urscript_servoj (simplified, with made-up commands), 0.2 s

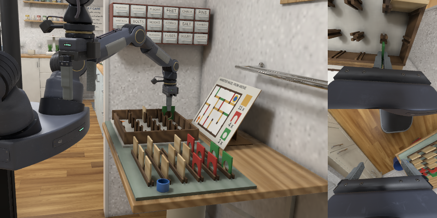R joints -14 -3 -4 118 -21 70 18, 321 -229 1124, 0 0 -100, 0 100 0, 110. L joints 54 54 -16 47 4 62 -34, 349 721 878, 0 -1 -100, -48 88 -1, 5. Torso joints 586. Base. Camera 676 -943 1265, -20 95 -22, 98 22 4
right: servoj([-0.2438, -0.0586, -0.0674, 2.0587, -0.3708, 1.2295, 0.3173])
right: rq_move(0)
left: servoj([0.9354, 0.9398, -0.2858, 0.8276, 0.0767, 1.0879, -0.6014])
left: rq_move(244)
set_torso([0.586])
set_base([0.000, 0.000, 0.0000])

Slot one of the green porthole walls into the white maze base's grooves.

left: servoj([0.9407, 0.9615, -0.2835, 0.8210, 0.0785, 1.0716, -0.6012])
left: rq_move(255)
set_base([0.000, 0.000, -0.0001])
